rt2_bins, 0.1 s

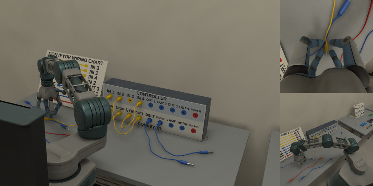R 528 387 845, 0 0 -100, -79 61 0, 34, tips 0 -26 157, 27 0 158, 0 26 158, -26 0 157. Base. Camera -749 -604 1625, 86 33 -38, 37 -93 5

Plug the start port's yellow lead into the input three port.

0 128 127 123 128 128 128 202 128 128 128 128 128 128 128 128 128 128 128 128 128 128 128
